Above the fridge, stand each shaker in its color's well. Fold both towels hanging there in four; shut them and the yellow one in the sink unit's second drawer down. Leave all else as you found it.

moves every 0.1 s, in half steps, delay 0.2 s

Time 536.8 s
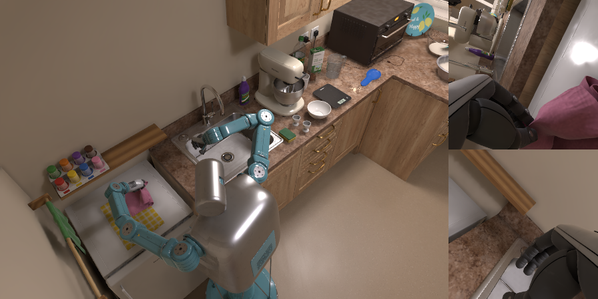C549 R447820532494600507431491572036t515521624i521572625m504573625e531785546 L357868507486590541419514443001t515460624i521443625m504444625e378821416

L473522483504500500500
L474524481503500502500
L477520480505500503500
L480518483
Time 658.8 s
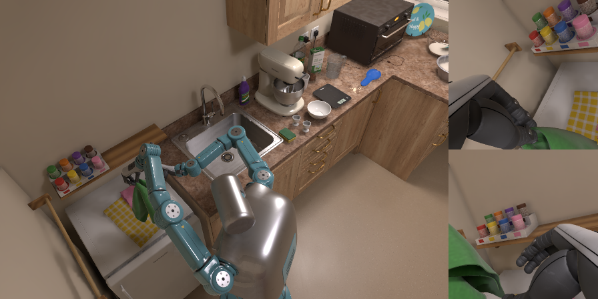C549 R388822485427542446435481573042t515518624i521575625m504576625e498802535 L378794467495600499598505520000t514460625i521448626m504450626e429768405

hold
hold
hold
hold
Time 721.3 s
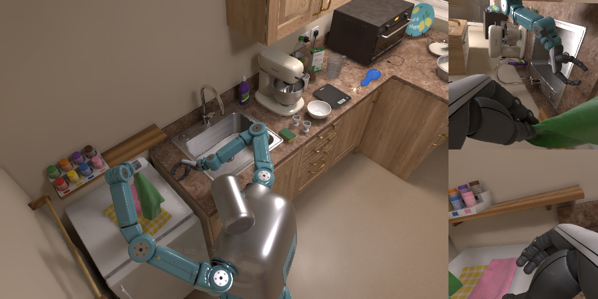C549 R414840505430553452441495581041t515519624i521575625m504575625e526802539 L386772469457575551424500435000t515455625i525450626m504449626e407774377

R443506499497472501500e452480497
R436506499497468501500
R435508498496468500500
R436506497497468501500
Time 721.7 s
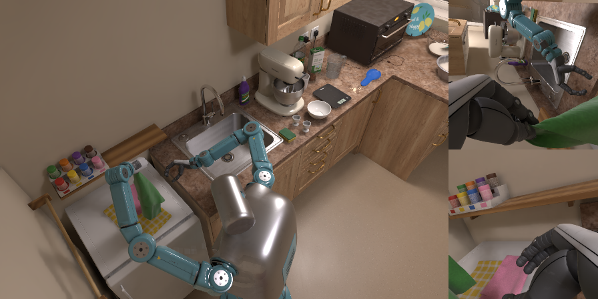C549 R405841505440552439428496569041t515519624i521575625m504575625e519800539 L386772469457575551424500435000t515455625i525450626m504449626e407774377

R437506495497468501500
R439510487497468501500
R440512478496468500500
R443516470497468498500
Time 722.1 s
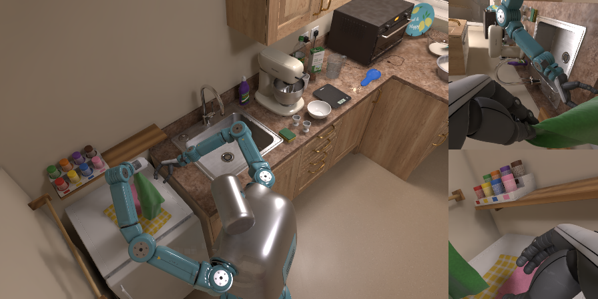C549 R391843503456550425413498549041t515519624i521575625m504575625e502795536 L386772469457575551424500435000t515455625i525450626m504449626e407774377

R445516467497470498500
R453516470498474499500
R459512476497476501500
R469508482497482501500
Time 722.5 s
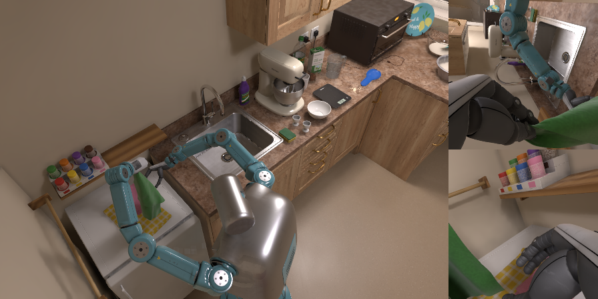C549 R380846497476548416404500528041t515519624i521575625m504575625e483796527 L386772469457575551424500435000t515455625i525450626m504449626e407774377

R480506487498490499500
R490502493500496500500
hold
hold
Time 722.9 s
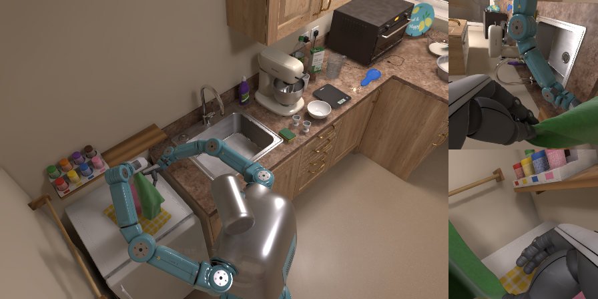C549 R375847493486547413401500516041t515519624i521575625m504575625e471802518 L386772469457575551424500435000t515455625i525450626m504449626e407774377

R499504494t500502500i500498500m500497500
R497508486t500505500i500496500m500495500
R496514473i500496500
R496518466t500501500i500500501m500499500
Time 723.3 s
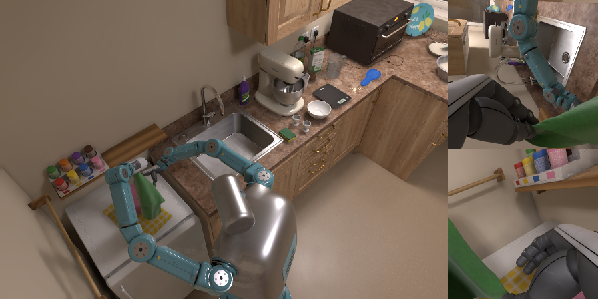C549 R374848492486547413401500516039t515520624i521574625m504573625e471802517 L386772469457575551424500435000t515455625i525450626m504449626e407774377

R495520463t500505499i500497499m500498499
R495520463t500501500i500498500m500499500
R496518466t500503500i500496500m500498500
R494516472t501508498i500493499m500496499
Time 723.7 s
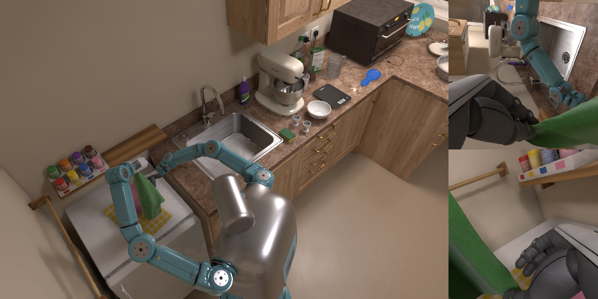C549 R373852485486547413401500516030t515525624i521570625m504569625e470804516 L386772469457575551424500435000t515455625i525450626m504449626e407774377

R496512481499500502500t500501500i500499500m500499500
R497508486t500497501i500502500m500502500
R500504493
hold
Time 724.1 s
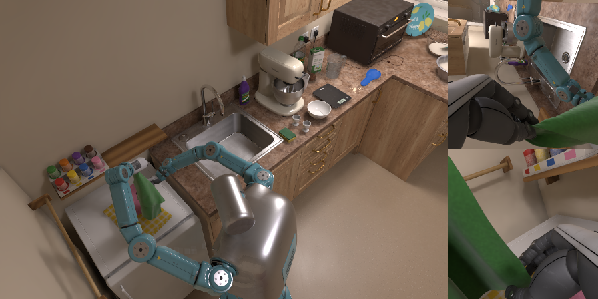C549 R372855480486547413401500516023t516528623i521567625m504567625e468806515 L386772469457575551424500435000t515455625i525450626m504449626e407774377

hold
hold
hold
hold
hold
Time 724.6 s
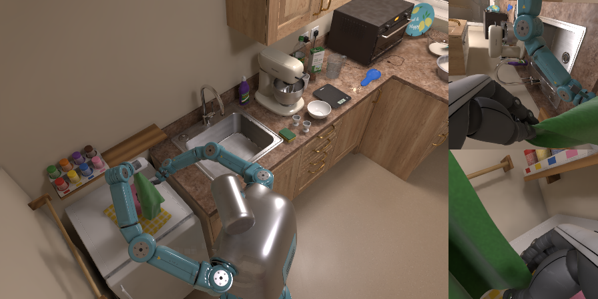C549 R372855479486547413401500516030t515525624i521569625m504570625e468806515 L386772469457575551424500435000t515455625i525450626m504449626e407774377

Rt500506500i500496500m500496500
hold
Ri500496500m500496500
Rt500504500i500496500m500496500
Rt500504500i500496500m500496500
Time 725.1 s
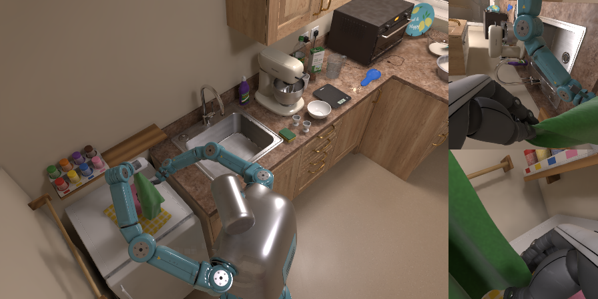C549 R372855479486547413401500516023t516529624i521566625m504567625e468806515 L386772469457575551424500435000t515455625i525450626m504449626e407774377

Rt499504500i500496500m500496500
Rt499504500i500496500m500495500
Rt500504500i500496500m500495500
Rt500505500i500495500m500495500
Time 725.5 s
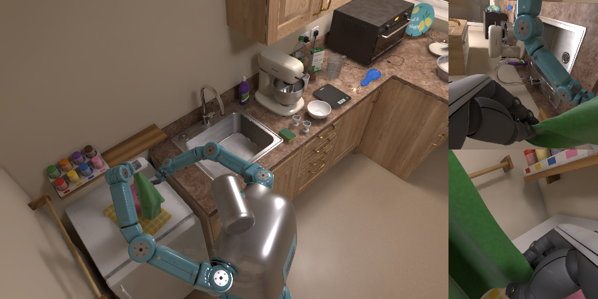C549 R372855479486547413401500516013t515533624i521562625m504562625e468806515 L386772469457575551424500435000t515455625i525450626m504449626e407774377

Rt500505500i500495500m500495500
Rt500505500i500495500m500495500
Rt500505500i500495500m500495500
Rt500506500i500494500m500495500
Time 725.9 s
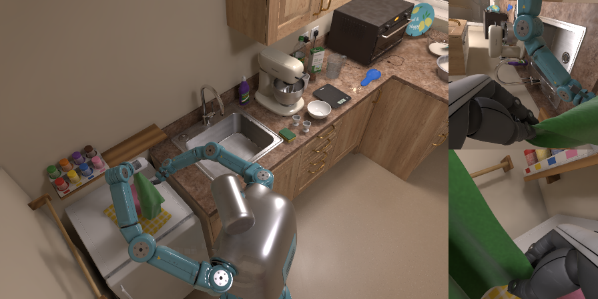C549 R372855479486547413401500516002t515539625i521556625m504556625e468806515 L386772469457575551424500435000t515455625i525450626m504449626e407774377

Rt500507499i500493499m500495500
Rt500504498
Rt501512496i499491497m500496498
Rt502521493i498487495m500494496
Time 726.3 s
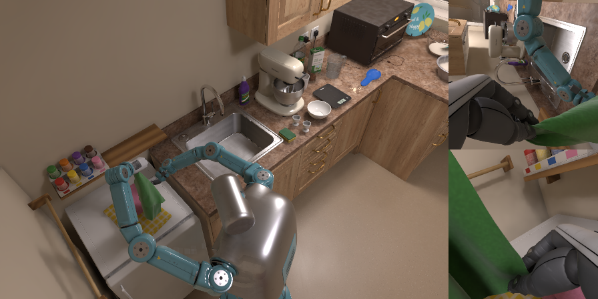C549 R372855479486547413401500516000t515539626i522554627m504552626e468806515 L386772469457575551424500435000t515455625i525450626m504449626e407774377

Rt502527490i498484493m500493495
hold
Rt503527490m501494497
hold
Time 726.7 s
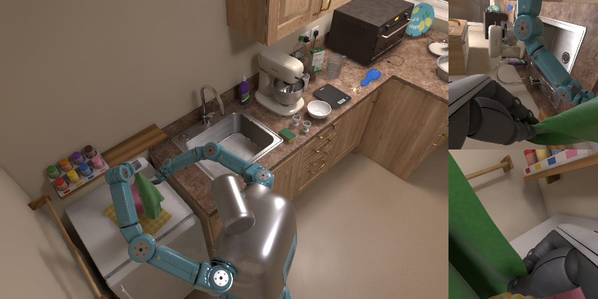C549 R372855479486547413401500516000t515538626i520551626m504549625e468806515 L386772469457575551424500435000t515455625i525450626m504449626e407774377

hold
hold
hold
hold
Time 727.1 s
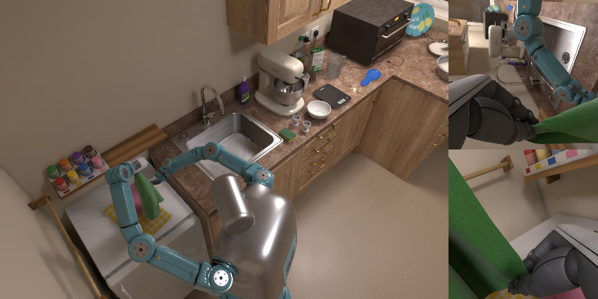C549 R372855479486547413401500516000t514538626i519551626m505549625e468806515 L386772469457575551424500435000t515455625i525450626m504449626e407774377

hold
hold
hold
hold
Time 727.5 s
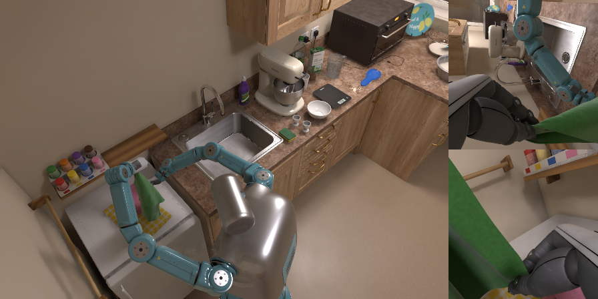C549 R372855479486547413401500516000t514538626i519551626m505549625e468806515 L386772469457575551424500435000t515455625i525450626m504449626e407774377

hold
hold
hold
hold
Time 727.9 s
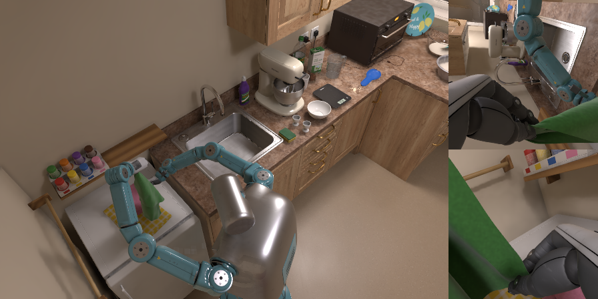C549 R372855479486547413401500516000t514538626i519551626m505549625e468806515 L386772469457575551424500435000t515455625i525450626m504449626e407774377

hold
hold
hold
hold
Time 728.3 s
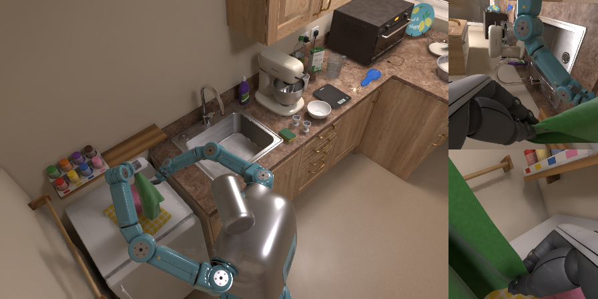C549 R372855479486547413401500516000t514538626i519551626m505549625e468806515 L386772469457575551424500435000t515455625i525450626m504449626e407774377

hold
hold
hold
hold
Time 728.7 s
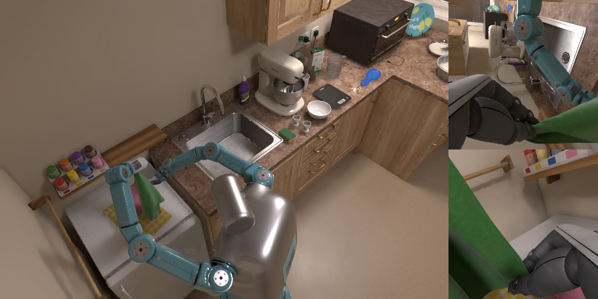C549 R372855479486547413401500516000t514538626i519551626m505549625e468806515 L386772469457575551424500435000t515455625i525450626m504449626e407774377

hold
hold
hold
hold
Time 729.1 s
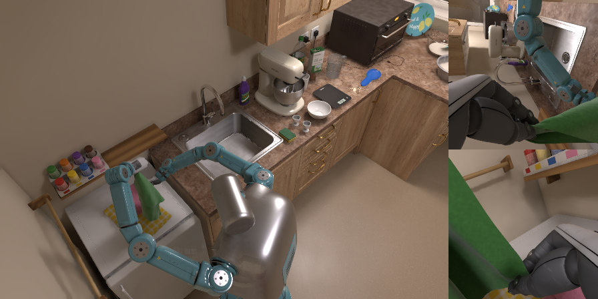C549 R372855479486547413401500516000t514538626i519551626m505549625e468806515 L386772469457575551424500435000t515455625i525450626m504449626e407774377

hold
hold
hold
hold
hold
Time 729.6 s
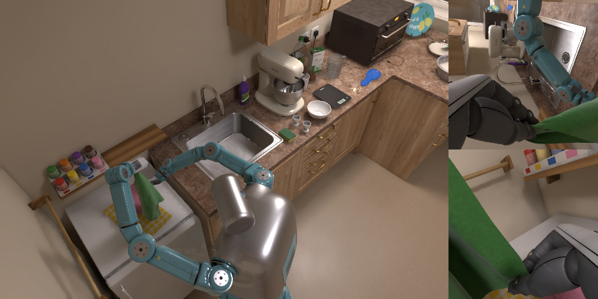C549 R372855479486547413401500516000t514538626i519551626m505549625e468806515 L386772469457575551424500435000t515455625i525450626m504449626e407774377

hold
hold
hold
hold
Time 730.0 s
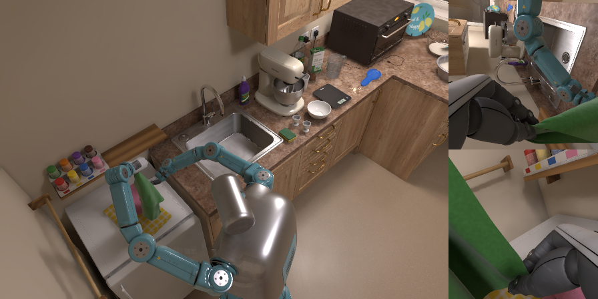C549 R372855479486547413401500516000t514538626i519551626m505549625e468806515 L386772469457575551424500435000t515455625i525450626m504449626e407774377

hold
R502490504506500499500 L507502497502502501500
R503480509512498500500 L515504495502502504500
R506468513519494500500 L524508492502502504500
R508458517526490500500 L533512490505502503500
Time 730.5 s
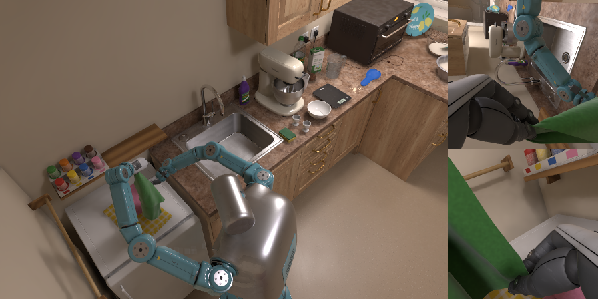C549 R372855479486548414401500516000t514538626i519551626m505549625e469805515 L386772469457574551424500435000t515455625i525450626m504449626e406775376

R508452522528490501500 L535514489505502503500
R509452520528490501500 L536514488505504503500e489510465
R510452521531490501500 L535514489505504503500
R510452521531490501500 L534514491504502505500
